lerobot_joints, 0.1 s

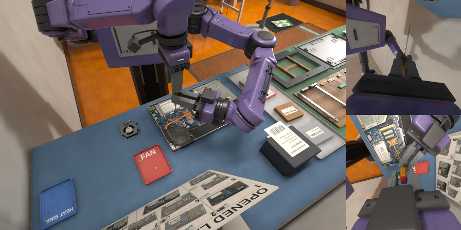R joints 121 -6 86 61 -17 -122 6, 460 110 1048, -1 0 -100, 97 26 -1, 32. L joints 79 51 96 85 27 -105 -59, 464 116 993, -50 -87 0, 87 -50 0, 15. Torso joints 631. Base. Camera 848 76 1390, -62 4 -78, 11 99 -4
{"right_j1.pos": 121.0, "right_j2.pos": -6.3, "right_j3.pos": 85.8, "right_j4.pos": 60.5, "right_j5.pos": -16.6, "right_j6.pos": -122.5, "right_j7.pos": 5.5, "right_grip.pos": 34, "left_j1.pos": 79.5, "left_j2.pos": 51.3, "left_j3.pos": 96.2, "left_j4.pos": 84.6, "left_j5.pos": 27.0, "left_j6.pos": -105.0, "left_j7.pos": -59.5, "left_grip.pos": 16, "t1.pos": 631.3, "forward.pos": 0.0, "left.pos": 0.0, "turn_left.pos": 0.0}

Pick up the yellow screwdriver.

{"right_j1.pos": 119.0, "right_j2.pos": -5.2, "right_j3.pos": 85.9, "right_j4.pos": 63.6, "right_j5.pos": -19.9, "right_j6.pos": -119.8, "right_j7.pos": 5.4, "right_grip.pos": 34, "left_j1.pos": 79.5, "left_j2.pos": 51.3, "left_j3.pos": 96.2, "left_j4.pos": 84.6, "left_j5.pos": 27.0, "left_j6.pos": -105.0, "left_j7.pos": -59.4, "left_grip.pos": 0, "t1.pos": 631.1, "forward.pos": 0.0, "left.pos": 0.0, "turn_left.pos": 0.0}
